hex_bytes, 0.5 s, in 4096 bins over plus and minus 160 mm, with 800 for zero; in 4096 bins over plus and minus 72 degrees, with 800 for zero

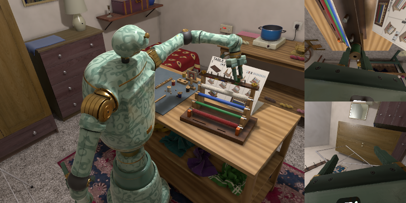R -532 981 859, -52 -40 75, 10 85 52, 110. L 460 685 1209, 16 94 -31, 89 0 45, 31. Base. Camera 1767, -4 56 83, 100 7 0

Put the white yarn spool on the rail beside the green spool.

8008008008008008000008008008008008008009E8800800800
